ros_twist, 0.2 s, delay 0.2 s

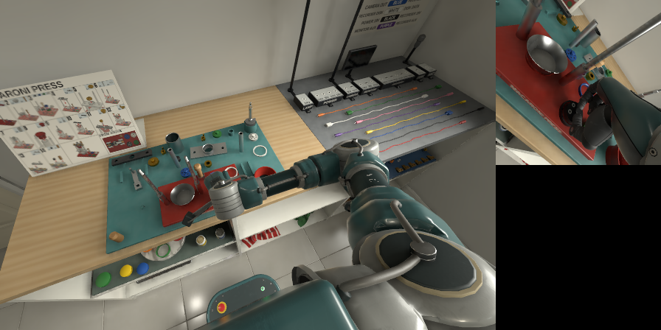R 424 -41 43, 8 -14 -99, 98 19 6, 2, tips 18 34 106, 18 57 108, 7 45 63, -10 43 56, -22 42 51. Base. Camera 120 -29 639, 53 -20 -83, -36 -93 0

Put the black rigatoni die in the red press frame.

twist: {linear: {x: 0.001, y: 0.002, z: -0.019}, angular: {x: 0.00, y: 0.00, z: 0.00}}
gripper: {position: 0.000}
thumb: {thumb_x: 0.000, thumb_y: 0.000, thumb_z: 0.000}
index: {index_x: 0.000, index_y: 0.000, index_z: 0.000}
middle: {middle_x: 0.000, middle_y: 0.000, middle_z: 0.000}
ring: {ring_x: 0.000, ring_y: 0.000, ring_z: 0.000}
little: {little_x: 0.000, little_y: 0.000, little_z: 0.000}
cmd_vel: {linear: {x: 0.000, y: 0.000}, angular: {z: 0.00}}
